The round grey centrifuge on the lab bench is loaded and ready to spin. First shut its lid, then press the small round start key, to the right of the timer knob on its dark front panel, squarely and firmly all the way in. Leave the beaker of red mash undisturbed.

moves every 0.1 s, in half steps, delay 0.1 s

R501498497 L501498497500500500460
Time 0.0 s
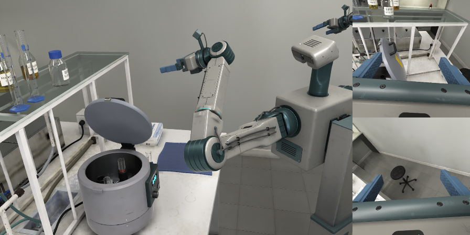C524 R712586720450542576586530540110e778628627 L492579535417528548549499587110e517620441

L488502500496498498460
L472510504488494493460
L449520509480490487460
L432528516471486481460
L422532519467484478466
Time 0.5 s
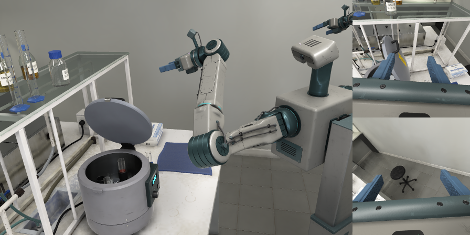C524 R712586719450542576586530540110e778628627 L486582536416535542546503589051e520615440

L419532521466482477500
L417532523467482478500
L418532524467482478500
L418534524464482478500
L418534524464482478500
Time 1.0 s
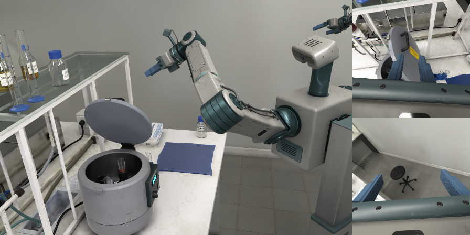C524 R713586720450542576586530540110e778628627 L469589541420557520536519591028e530589445

L418534524464482478500
L421534525467480478500
L423536524465480479500
L427540523466480481500
L433546517466480481500
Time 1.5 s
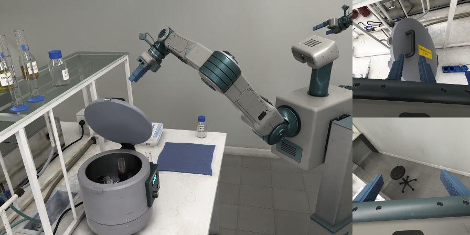C524 R713586720450542576586530540110e778628627 L452597547430571492528537589028e530567467

L439552513468478483500
L449550509470480483500
L460542504475482487500
L475526502483488492500
L489512498
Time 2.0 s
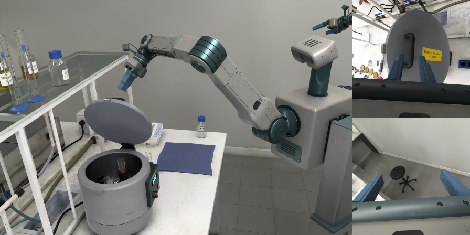C524 R712586720450542576586530540110e778628628 L440607550442574467521553582028e524560492

hold
hold
hold
hold
L499500498
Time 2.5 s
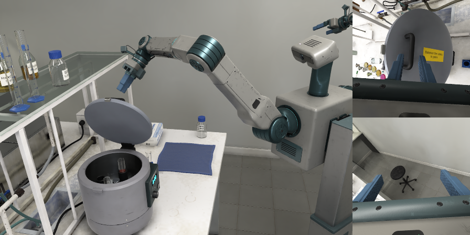C524 R713586719450542576586530540110e778628627 L439608550443574464520555581028e523560496

R499498498
L498500497
hold
hold
hold
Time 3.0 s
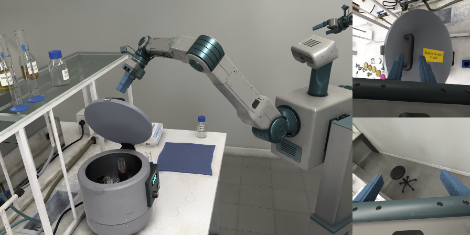C524 R712586720450542576586530540110e778627627 L439608550443574464520555581028e523560496

hold
hold
L488514489
L476530482
L470540476
L470538476
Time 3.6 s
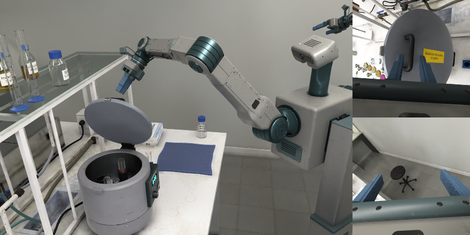C524 R713586720450542576586530540110e778627627 L438610549443574464520555581028e521562495

L473532480
L479526482
L488516489
hold
hold
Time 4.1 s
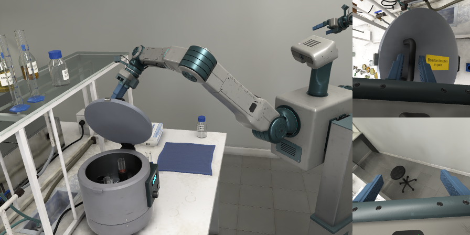C524 R712586720450542576586530540110e778628627 L432617546443574464520555581028e516567492

L501498497500500500472
L501498497
hold
hold
hold
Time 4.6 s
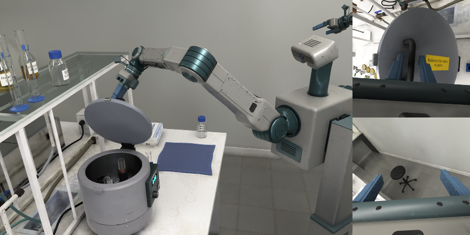C524 R712586720450542576586530540110e778627627 L432618546443574464520555581021e516568492

hold
L500498493
L496504476500498496500
L490512452499494491500
L484528420497490485500
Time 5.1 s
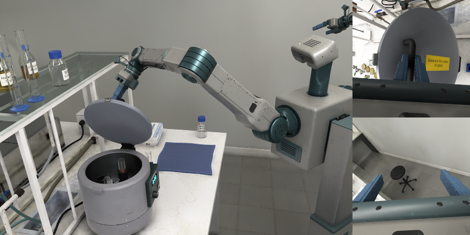C524 R713586720450542576586530540110e778627627 L432618544444574464519554582012e516568491

L478542395496488479500
L476556382495484477500
L476568382494484475500
L479576390494484475500
L480584399494484475500
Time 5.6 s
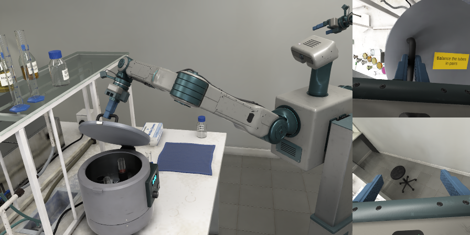C524 R712586719450542576586530540110e778628627 L427629523459581457520553582012e508583478

L483592407495484477500
L484598413495484477500
L485606422495484477500
L488610429493484478500
L492602443494484480500
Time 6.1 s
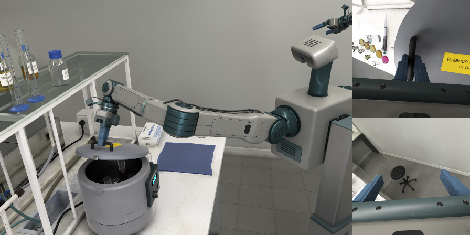C524 R712586720450542576586530540110e778627627 L423649505478585451521553582012e501605469

L493590457494486483500
L497570469496488486500
L498554478496492491500
L499542484498494494500
L500536486498494497500
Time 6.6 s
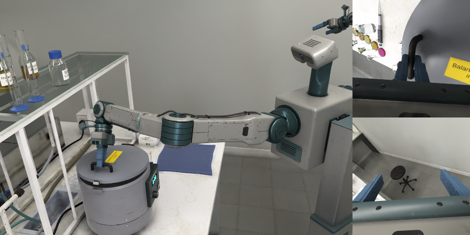C524 R712586720450542576586530540110e778627627 L422667498492585448521552583012e497615470

L500536486
L500542486
L499540487
L500532488
hold
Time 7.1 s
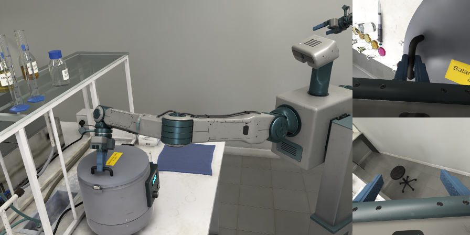C524 R713586720450542576586530540110e778627627 L422670497493584446520554582012e496615471

hold
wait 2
L500512493
L501500494503498498517
L501496494
hold
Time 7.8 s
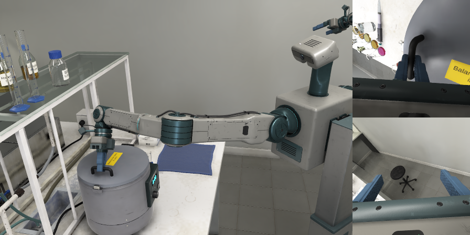C524 R713586720450542576586530540110e778628627 L422670497494584447520554582011e497615471

hold
hold
hold
L504492502
L504472517
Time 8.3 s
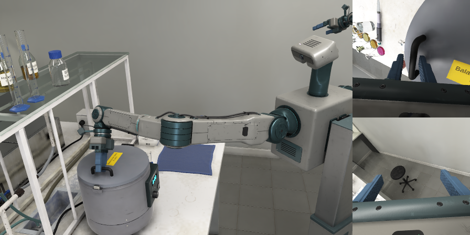C524 R712586719450542576586530540110e778627627 L422670496494585447520553583028e497616470

L505450537503502501500
L503442572511506502500
L502450603524512504471
L502466625533518507500
L502482637539520508500
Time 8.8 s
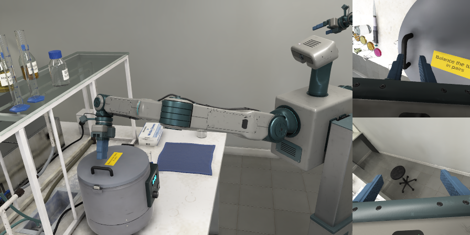C524 R712586719450542576586530540110e778627627 L422661509491588454522547585028e497603478

L504492640543520508500
L504498640543520508500
L507502640545520507500
L508504642543520508500
L508506642544520510500
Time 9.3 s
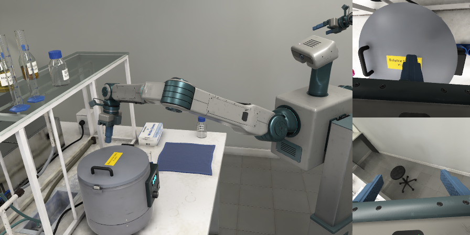C524 R712586720450542576586530540110e778628627 L422660539481597483533522592000e499592487

L510510641544520510500
L511516638544522510500
L511522636544522510500
L512528630544520510500
L515534626545520511500
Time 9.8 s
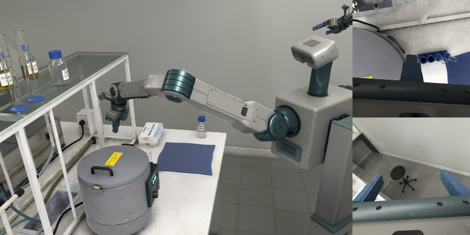C524 R712586720450542576586530540110e778627627 L424665572474595520548495588000e500586499

L519542621545518511500
L523548614544518512500
L529556605545516514500
L535558592543516515500
L537552569539512516500
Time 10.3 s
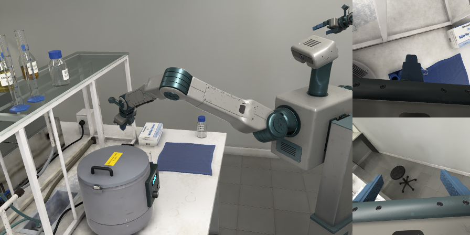C524 R712586720450542576586530540110e778627627 L429674594471583548559476577000e498588505

L536542546531508515500
L537534531528506513500
L542534521525504513500
L556544509526500519500
L573552496529496527500
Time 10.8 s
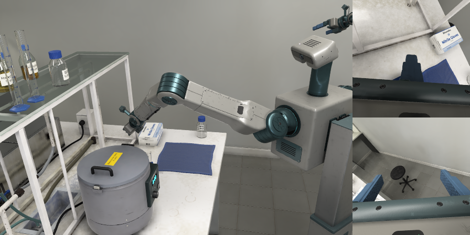C524 R712586720450542576586530540110e778628627 L436683604466567566566466567000e495592507

L589556471528490532500
L595552448524486534500
L597544428517482534500
L594536418513480532500
L593530412511478531500
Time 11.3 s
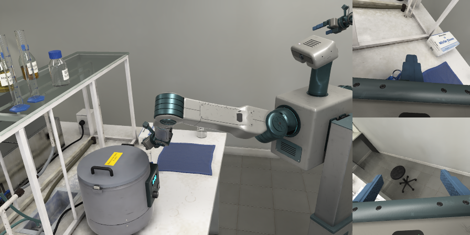C524 R712586720450542576586530540110e778628627 L455695597448545572568470567000e491606494

L591528408508478528500
L590528404506478527500
L584528398504478524500e537658381
Re499502503 L578530392502476525500e546640394
Re498502501 L569530386501474523500e566644391
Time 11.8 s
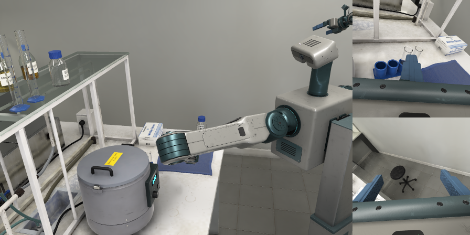C524 R712586720450542576586530540110e778628627 L474702577429529564561480577000e493632471

L561530380499472524500
L549530376499468524500
L535530373497466525500
L524530371497464525500
L513532368496462527500
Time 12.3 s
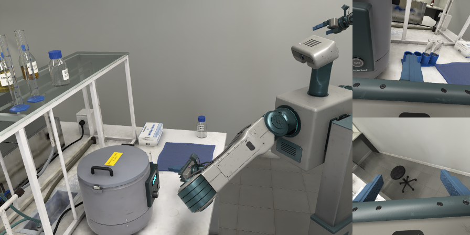C524 R712586720450542576586530540110e778627627 L485708552413515546545490589000e511661448

L507534374496464527500
L506530391495470522500
L505524416495476518500
L504512450
hold
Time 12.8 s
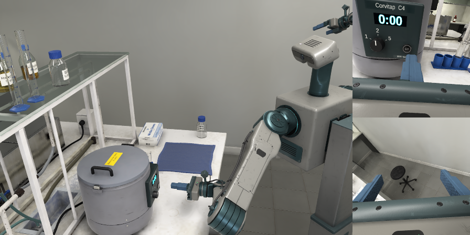C524 R713586719450542576586530540110e778627627 L487715529403501525525500597000e533675435

hold
L499500498
hold
hold
L484498501
